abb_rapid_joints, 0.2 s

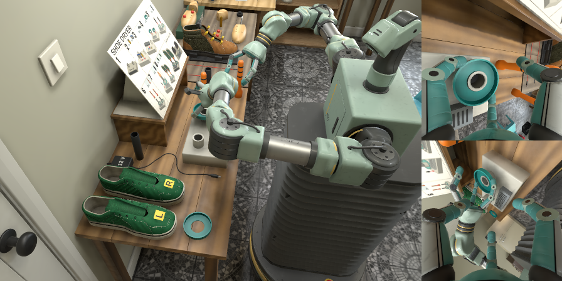R joints 74 84 -62 135 -99 61 45, 415 -246 217, 46 58 -67, -89 29 -36, 85, tips 0 -51 147, 44 25 146, -44 25 147. L joints 95 3 -100 91 -130 60 33, 546 -181 126, 40 -49 -78, 50 -60 63, 99, tips 0 57 147, 50 -28 146, -50 -29 146. Torso joints 266. Base. Camera 369 772 951, 10 -67 -73, -99 -15 1
T_ROB_R: MoveAbsJ [73.9,83.6,-61.5,134.9,-99.0,60.9,44.9], vmax, fine, tool0;
T_ROB_R: g_MoveTo 85.3;
T_ROB_R: Set_thumb [0.0,-50.6,146.7];
T_ROB_R: Set_index [43.9,24.6,146.2];
T_ROB_R: Set_middle [-44.3,25.3,146.6];
T_ROB_L: MoveAbsJ [94.7,3.4,-99.5,91.4,-130.3,60.1,32.9], vmax, fine, tool0;
T_ROB_L: g_MoveTo 99.0;
T_ROB_L: Set_thumb [0.0,56.9,146.5];
T_ROB_L: Set_index [50.0,-28.5,146.3];
T_ROB_L: Set_middle [-50.5,-28.8,146.5];
Set_torso [265.5];
Set_base [0.0,0.0,0.0];

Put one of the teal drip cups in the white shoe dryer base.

T_ROB_R: g_MoveTo 85.6;
T_ROB_R: Set_thumb [0.0,-51.2,146.1];
T_ROB_R: Set_index [44.7,24.0,146.1];
T_ROB_R: Set_middle [-44.3,25.3,146.5];
T_ROB_L: MoveAbsJ [94.0,3.3,-99.8,91.3,-131.0,59.7,33.2], vmax, fine, tool0;
T_ROB_L: g_MoveTo 84.0;
T_ROB_L: Set_index [20.9,-24.4,143.2];
T_ROB_L: Set_middle [-19.6,-22.9,142.5];
Set_base [0.0,0.1,0.0];
